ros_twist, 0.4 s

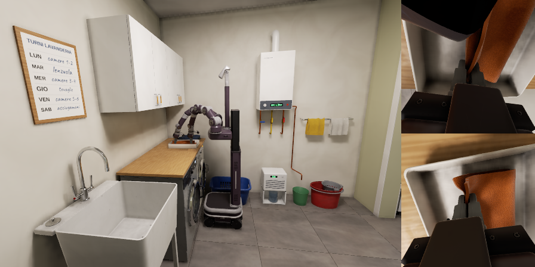R 602 -147 936, 28 -16 -95, 0 -99 17, 8. L 395 -152 937, 5 -18 -98, -1 -98 18, 12. Base. Camera -82 2005 1484, 16 -97 -19, -99 -16 -3

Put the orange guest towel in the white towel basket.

right_twist: {linear: {x: 0.000, y: 0.031, z: -0.038}, angular: {x: 0.01, y: 0.00, z: 0.00}}
right_gripper: {position: 0.006}
left_twist: {linear: {x: 0.000, y: 0.030, z: -0.037}, angular: {x: 0.03, y: 0.00, z: 0.00}}
left_gripper: {position: 0.007}
cmd_vel: {linear: {x: 0.000, y: 0.000}, angular: {z: 0.000}}
